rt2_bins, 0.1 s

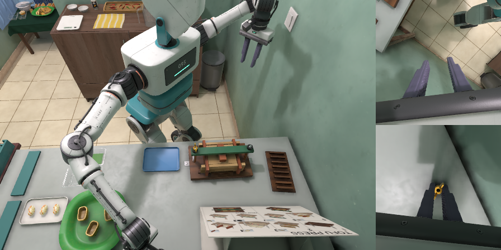R 471 -604 816, 1 -15 -99, 7 -99 15, 16. L 340 240 1111, 0 0 -100, -100 2 0, 41. Base. Camera 635 -567 1712, -37 47 -80, 77 64 2

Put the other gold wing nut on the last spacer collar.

0 129 134 137 128 128 128 255 128 128 128 128 128 128 173 128 128 128
